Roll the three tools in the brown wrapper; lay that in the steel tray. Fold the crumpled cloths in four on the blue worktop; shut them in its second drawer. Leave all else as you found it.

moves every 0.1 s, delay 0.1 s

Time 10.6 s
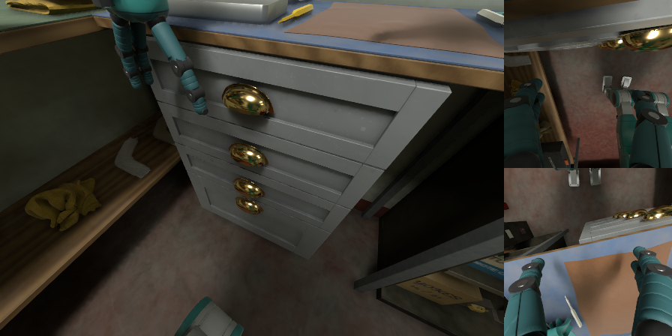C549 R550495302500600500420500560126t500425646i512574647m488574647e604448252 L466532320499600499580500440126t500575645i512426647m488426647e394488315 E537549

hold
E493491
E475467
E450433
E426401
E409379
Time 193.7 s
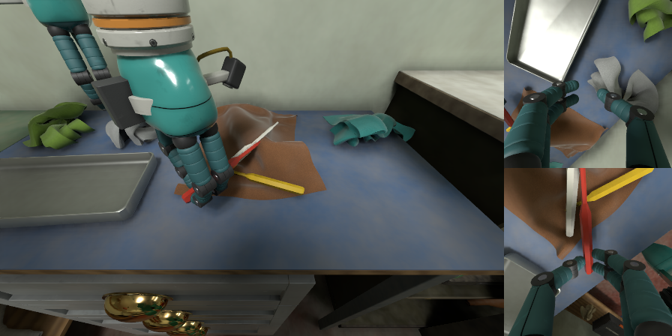C543 R483543288500600500574500433008t500488646i512513647m488513647e557478287 L441531324500600500450500587026t500522646i512479647m488479646e389466270 E500543

hold
hold
hold
hold
hold
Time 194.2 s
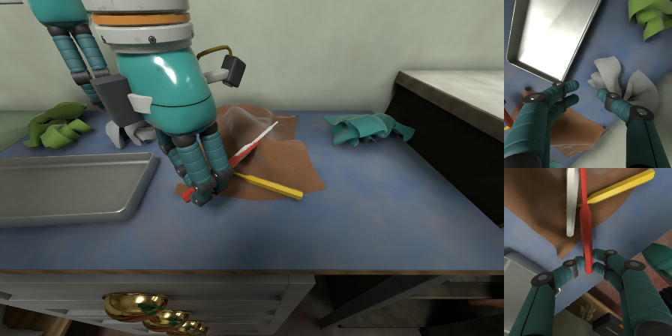C543 R483543288500600500574500433008t500488646i512513647m488513647e557478287 L441531324500600500450500587026t500522646i512479647m488479646e389466270 E500543

hold
Le500492501
Le502482501
Le503476501
L500498501e504475501
Le505477502
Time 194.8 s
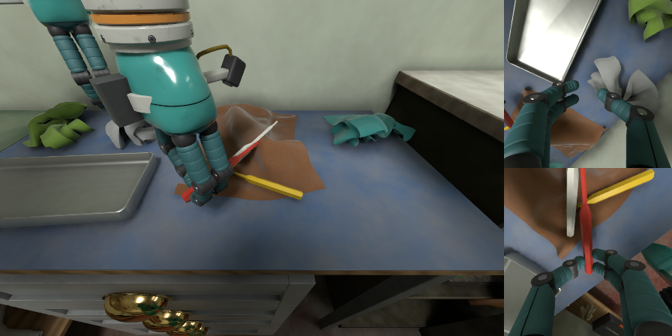C543 R483543288500600500574500433008t500488646i512513647m488513647e557478287 L441531324500600500450500587026t500522646i512479647m488479646e391458271 E500543

Le506477501
R500499500 Le507477501
Le508478501
Le509479502
Le511478501
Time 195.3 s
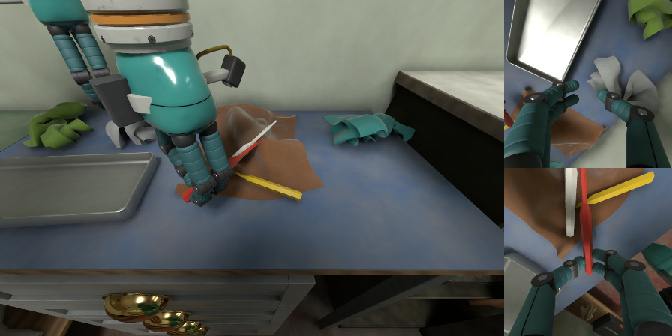C543 R483543287500600500574500433008t500488646i512513647m488513647e557478287 L441531324500600500450500587026t500522646i512479647m488479646e395445271 E500543

Le512479502
L502499501500501500500e511483502
L506502501500502500500e509494504
R500500501 L512499503500503500500
R500501500 L517500504500504500500
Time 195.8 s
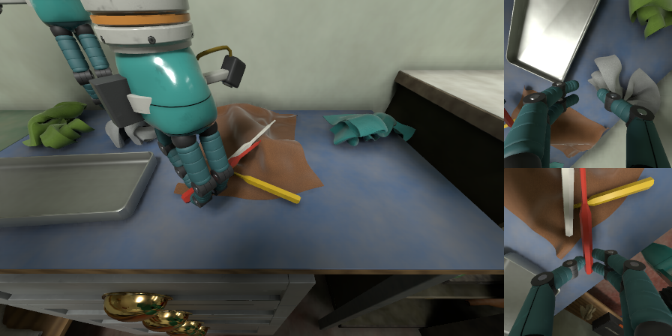C543 R483543288500600500574500433008t500488646i512513647m488513647e557477287 L442531325500600500452500588026t500522646i512479647m488479646e400439273 E500543

R500503499 L521502504500505500500
R500502500 L522500505500506500500
R500502500 L522500506500506500500
R500502500 L522501505500506500500e517501509
R500502500 L522501505500506500500
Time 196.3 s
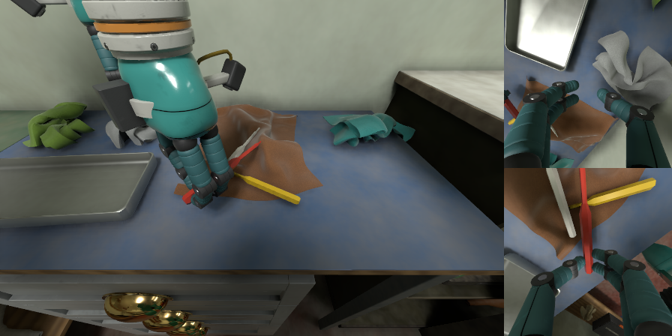C543 R483544288500600500574500433008t500488646i512513647m488513647e557478287 L452531327500600500460500592026t500522646i512479647m488479646e406441277 E500543

R500502500 L522500505500506500500
R500502500 L522500505500505500500
R500502500 L522501505500505500500
R500502500 L522501505500506500500
R500502500 L522501505501506500500
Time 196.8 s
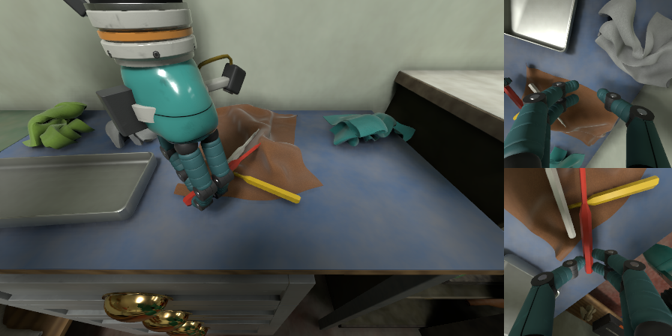C543 R483545288500600500574500433008t500488646i512513647m488513647e557479287 L464531330500600499470500595026t500522646i512479647m488479646e416443282 E500543

R500502500 L522501505501505500500e519502506
R500502500 L522500505500505500500e520502505
R500502500 L522500505500506500500e519504505
R500502500 L521501505500506500500e518505505
R501502500 L521502505500505500500
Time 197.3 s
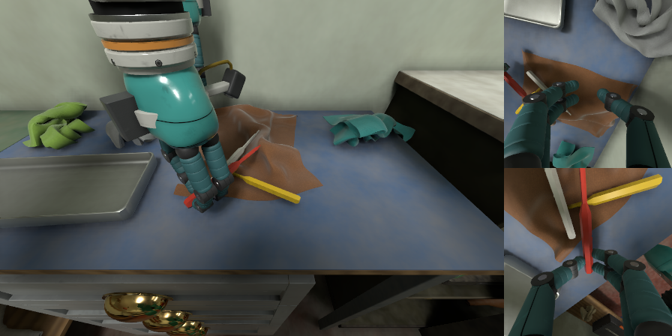C543 R482546288500600500574500433008t500488646i512513647m488513647e556479286 L476532332500600500480500598026t500522646i512479647m488479646e426445285 E500543

R501502500 L522502504500505500500
R500501500 L522503503500504500500
R500502500 L522505502500503500500
R500502500 L521505502501503500500
R500502500 L521506503501503500500
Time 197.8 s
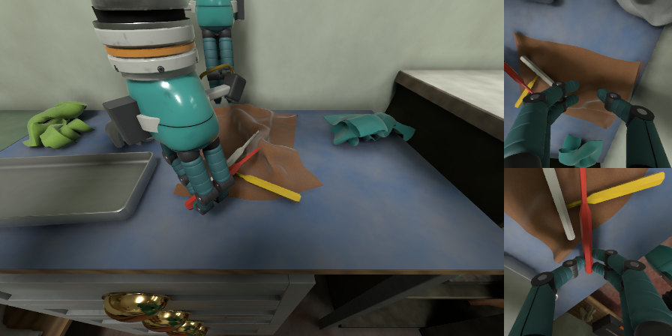C543 R483547288500600500574500433008t500488646i512513647m488513647e557480286 L489534334500600499489500599026t500522646i512479647m488479646e438450287 E500543

R500502500 L521506503500503499500e521507501
R500502500 L522506502
R500502500 L522505502501502500500
R500502500 L521506501500503500500
R500502500 L521505502500503500500
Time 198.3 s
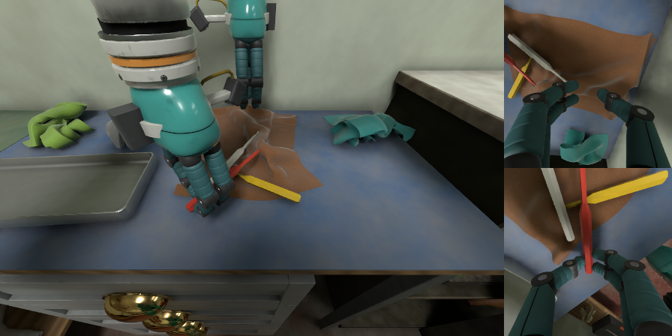C543 R483549287500600500574500433008t500488646i512513647m488513647e556481286 L501537335500600500494500600026t500522646i512479647m488479646e449455288 E500543

L522506502500503500500
R500502500 L521507502
L520507502501502500500
R500502500 L518508502501503500500
R500502500 L515511501
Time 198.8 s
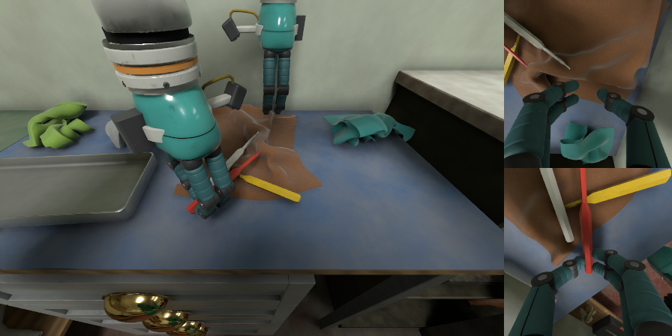C543 R483550288500600500574500433008t500488646i512513647m488513647e556481286 L512540337500600500499500600026t500522646i512479647m488479646e462462286 E500543

R500502500 L510515501500501500500
R500502500 L505518501
R500502500 L501521501
R499502500 L500522500e508513496
R499502500 L500520500e508510496
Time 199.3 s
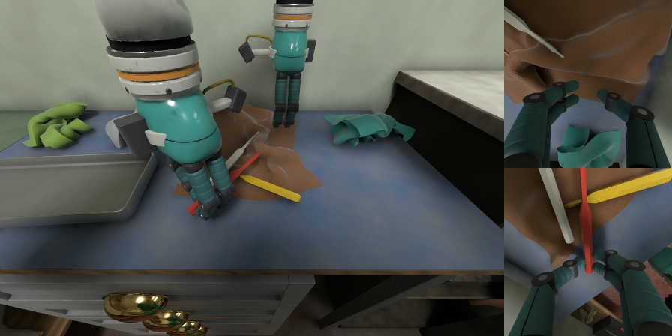C543 R483551288500600500574500433008t500488646i512513647m488513647e556482286 L516548337500600500500500600026t500522646i512479647m488479646e467469284 E500543

L500514500e507507497
L500509500e504505498
R500500500 L500503501e501501500
L500501500
hold
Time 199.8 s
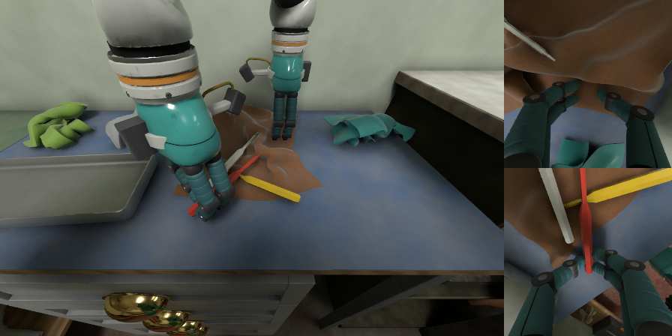C543 R482551288500600500574500433008t500488646i512513647m488513647e556482286 L516555337500600500500500600026t500522646i512479647m488479646e470473282 E500543

hold
hold
hold
R500500499
hold
hold
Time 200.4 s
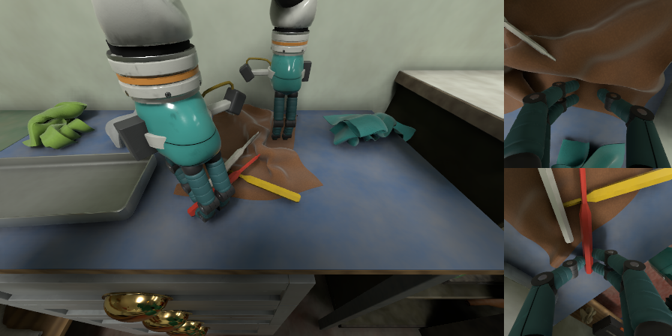C543 R482551287500600500574500433008t500488646i512513647m488513647e556482286 L516555337500600500500500600026t500522646i512479647m488479646e470472283 E500543

hold
R499500499501500501500
R499500499502500503500
R499500498504500505500
R499500497505500506500
R498500497506500506500
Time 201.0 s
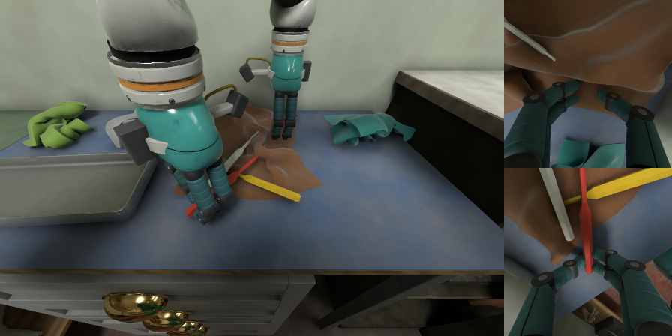C543 R482551287495600504574507433008t500488646i512513647m488513647e558482286 L516555337500600500500500600026t500522646i512479647m488479646e470472283 E500543

R498500497506500506500
R497500496505500505500
R497499495503500504500
R496499494503500504500
R495499494503500503500
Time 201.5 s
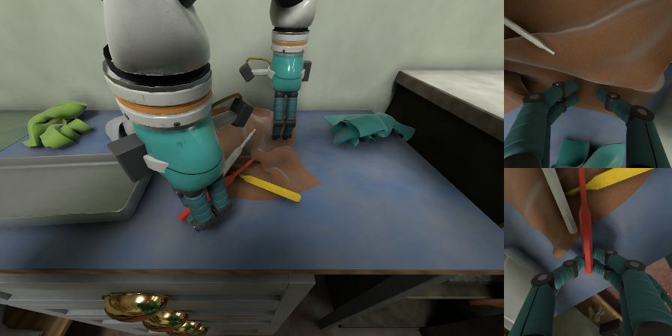C543 R480551284485598514572521434008t500488646i512513647m488513647e562484286 L516555337500600500500500600026t500522646i512479647m488479646e470472283 E500543

R495500494502500503500
R495499494502500503500
R496499494503500503500
R495499494503500503500
R495500494502500502500
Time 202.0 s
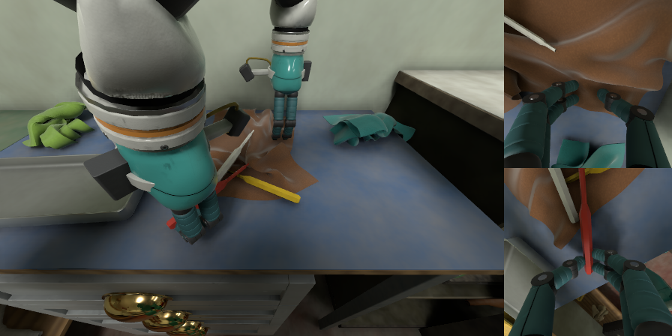C543 R477550282479596519571528435008t500488646i512513647m488513647e562485285 L516555337500600500500500600026t500522646i512478647m488479646e470472283 E500543

R495500494502500502500
R495499494503500503500
R495499494503500503500
R496500494 Li500501500
R497500496501500501500
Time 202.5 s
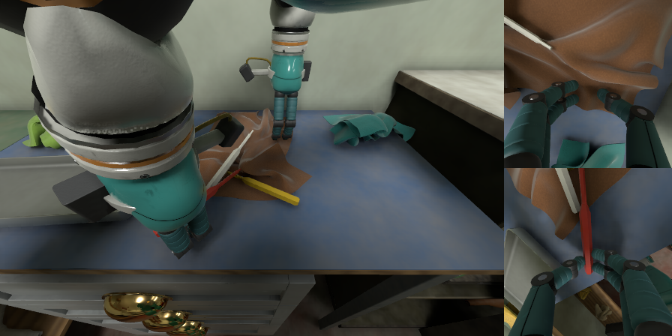C543 R475550279475594523570533437008t500488646i512513647m488513647e561487285 L516555337500600500500500600027t500522646i512478647m488479646e470472283 E500543

hold
Li500502500
hold
hold
hold
Li500502499
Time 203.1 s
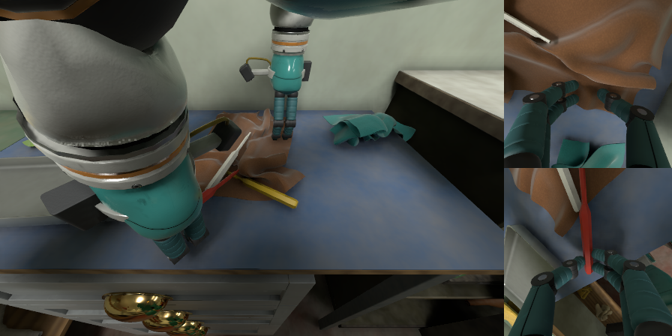C543 R474550278475594523570534437008t500488646i512513647m488513647e560487285 L516555337500600500500500600026t500522646i512479647m488479646e470472283 E500543

hold
hold
hold
Li500499500
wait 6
L500502500
L500503500m500501501
L500503500
hold
hold
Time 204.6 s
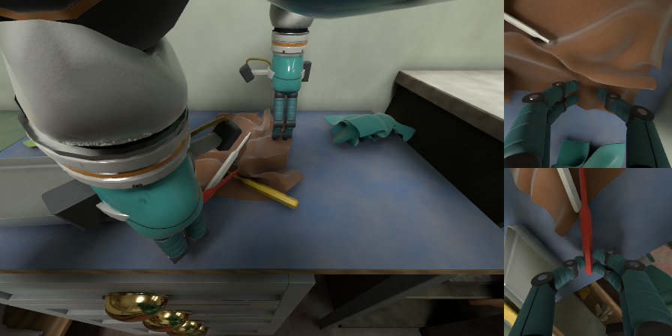C543 R474550278475594523570534437008t500488646i512513647m488513647e560487285 L516555337500600500500500600026t500522646i512479646m488479647e470473283 E500543

R499500500
R499499499
R497499497
R496499496
R496499495
R496498495
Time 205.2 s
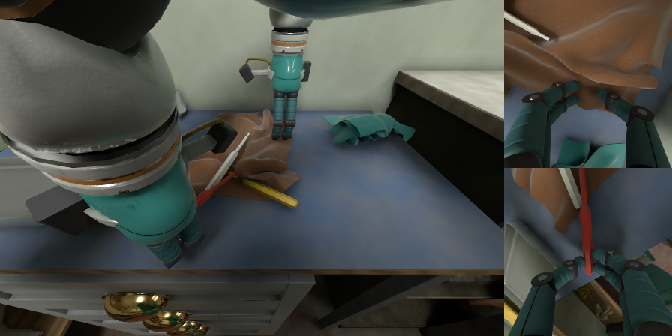C543 R473550277475594523570534437008t500488646i512513647m488513647e559487285 L516555337500600500500500600026t500522646i512479646m488479647e470473283 E500543

R495498495
R495499496
R495499496
R496499495 Lm500500501
R497499496 Lm500499500
